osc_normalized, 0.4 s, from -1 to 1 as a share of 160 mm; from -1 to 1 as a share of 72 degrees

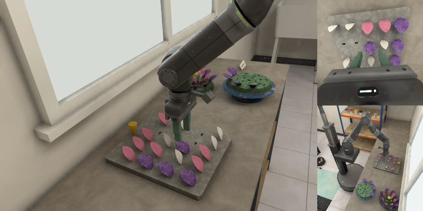R 568 24 100, 0 0 -100, 4 100 0, 48. Base. Camera 302 566 547, 46 -73 -50, -87 -49 -8

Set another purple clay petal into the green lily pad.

[-0.004, -0.004, -0.033, 0.000, 0.000, 0.000, 0.13, 0.000, 0.000, 0.000]
